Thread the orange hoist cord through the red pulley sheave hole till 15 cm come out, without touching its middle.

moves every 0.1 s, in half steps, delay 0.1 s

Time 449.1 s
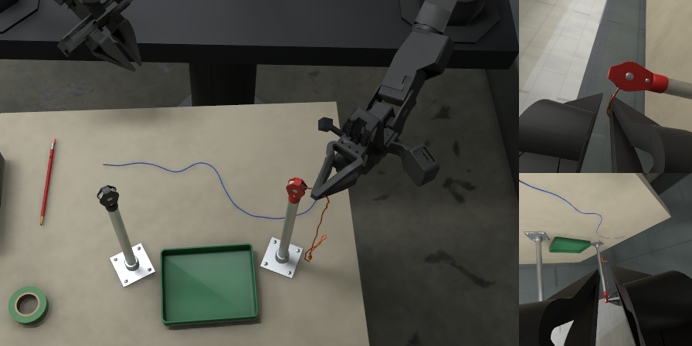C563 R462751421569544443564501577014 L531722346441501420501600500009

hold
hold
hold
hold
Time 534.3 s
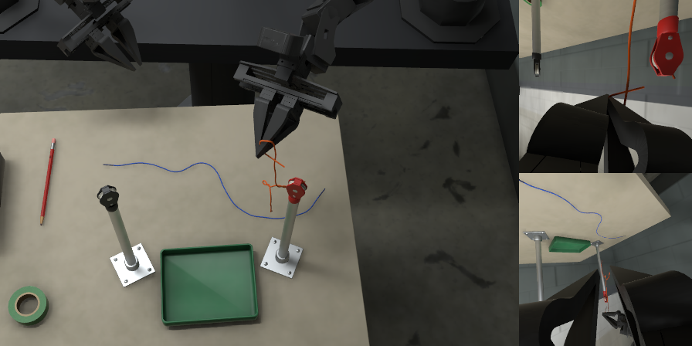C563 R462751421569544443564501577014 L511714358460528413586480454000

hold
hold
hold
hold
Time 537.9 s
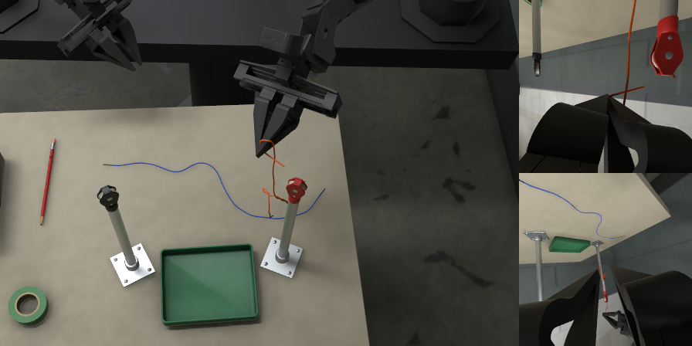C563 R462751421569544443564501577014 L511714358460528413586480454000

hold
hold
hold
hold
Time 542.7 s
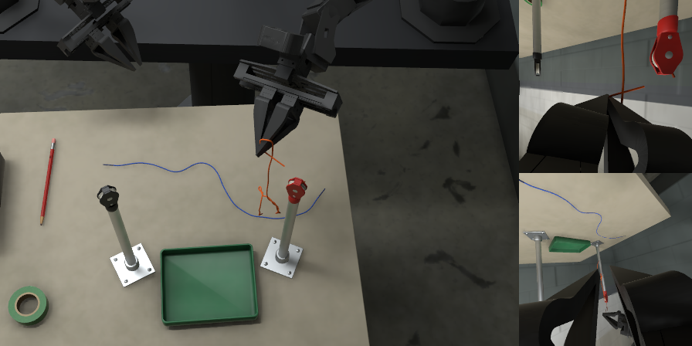C563 R462751421569544443564501577014 L511713358460528413586480454000

hold
hold
hold
hold
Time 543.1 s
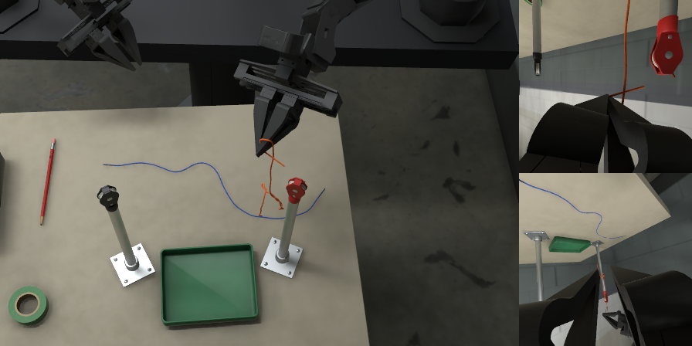C563 R462751421569544443564501577014 L511713358460528413586480454000

hold
hold
hold
hold
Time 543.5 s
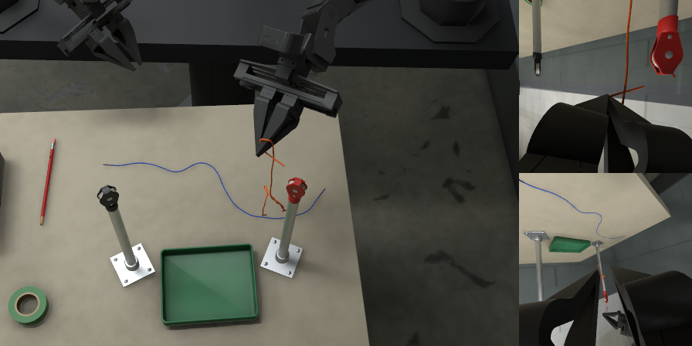C563 R462751421569544443564501577014 L511713358460528413586480454000

hold
hold
hold
hold
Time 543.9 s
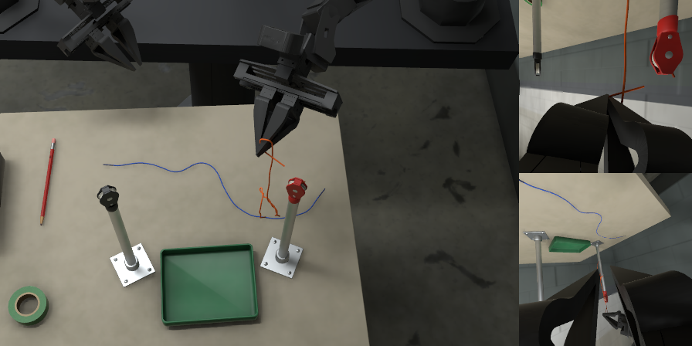C563 R462751421569544443564501577014 L511713358460528413586480454000

hold
hold
hold
hold
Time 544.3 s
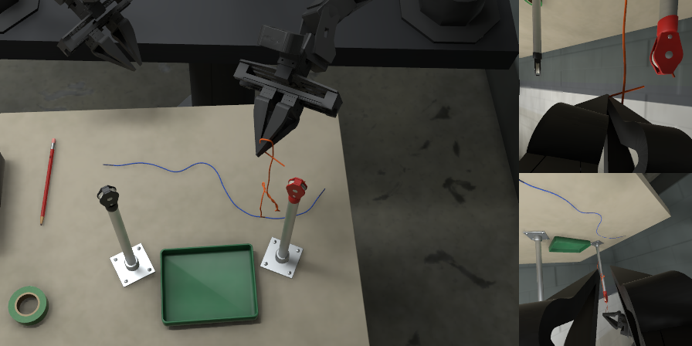C563 R462751421569544443564501577014 L511713358460528413586480454000

hold
hold
hold
hold
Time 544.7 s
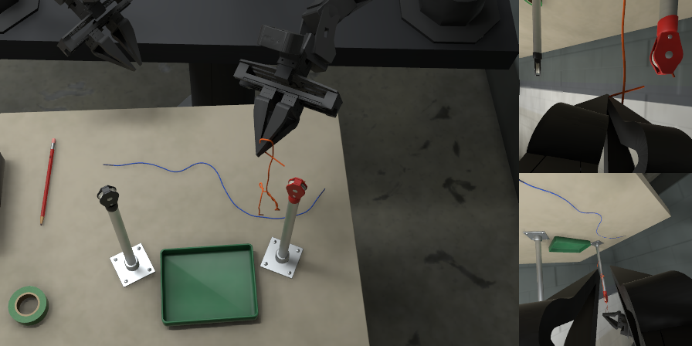C563 R462751421569544443564501577014 L511713358460528413586480454000

hold
hold
hold
hold
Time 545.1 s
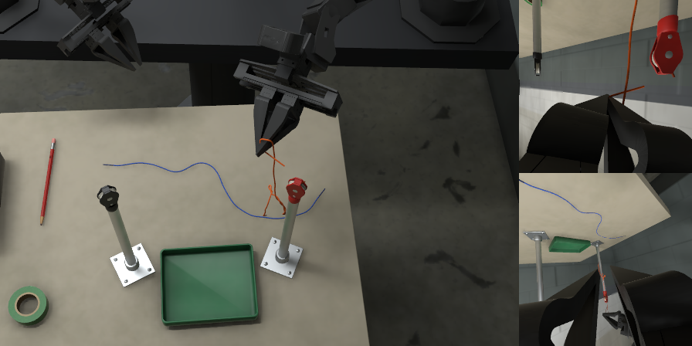C563 R462751421569544443564501577014 L511713358460528413586480454000

hold
L439444565497516517500
L446444561498516523500
L457444556503514532500
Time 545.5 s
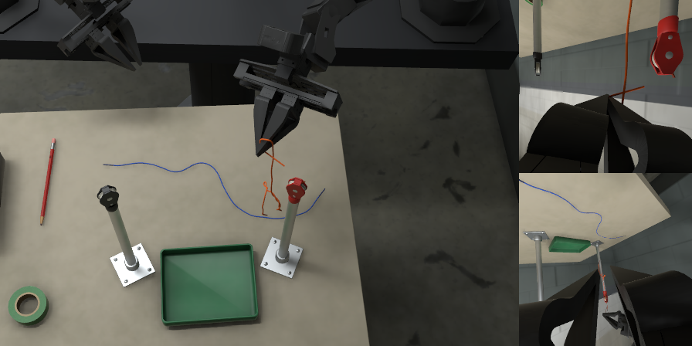C563 R462751421569544443564501577014 L510714358459529413587482454000

L472442550506512538500
L481438546506510542500
L484440544507510544500
L487442540507508544500
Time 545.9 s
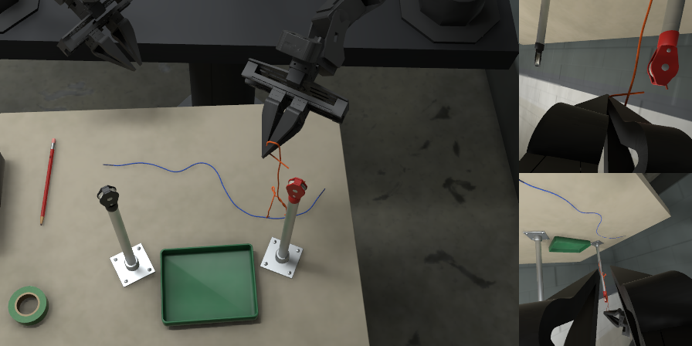C563 R462751421569544443564501577014 L513714358456528415589500454000

L494444537507508541500
L498444532507506541500
L502444530507506541500
L506446526508504543500
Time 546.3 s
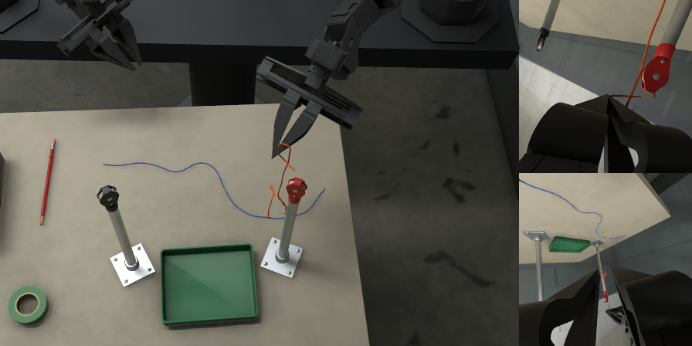C563 R462751421569544443564501577014 L517714358452526416588520457000

L509446522508502543500
L513446520508502543500
L516446519507502541500
L515446517507502541500
